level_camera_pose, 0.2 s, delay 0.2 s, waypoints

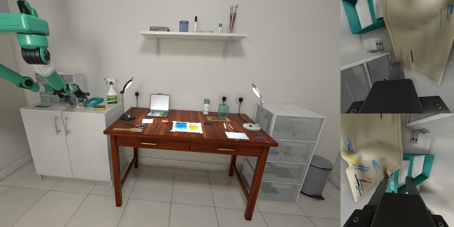R -792 434 1552, 6 73 68, 7 -68 73, 44. L -960 449 1571, 5 75 66, -6 66 -74, 0. Base. Camera 517, 1 31 95, 100 -4 0
R302608638506573568507432573044 L260612643505575566494566426000 B500500500

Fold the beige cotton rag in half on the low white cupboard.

R302609638507573568507431573045 L257612643505574567494567426000
